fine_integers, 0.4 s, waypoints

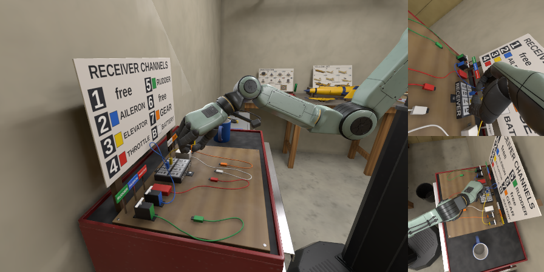R 745 -237 77, 38 -31 -87, 89 39 25, 4, tips 22 40 129, 24 73 131, 8 53 89, -13 48 80. Camera 888 269 345, -33 -86 -38, -93 37 -2
74487,-23722,7715,14990,21533,-523,375,2220,3996,12854,2385,7299,13056,799,5262,8925,-1349,4837,7990

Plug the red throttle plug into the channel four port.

72455,-21733,7378,21158,19976,1198,400,2247,3918,12839,2376,7269,13051,794,5322,8878,-1350,4815,7988
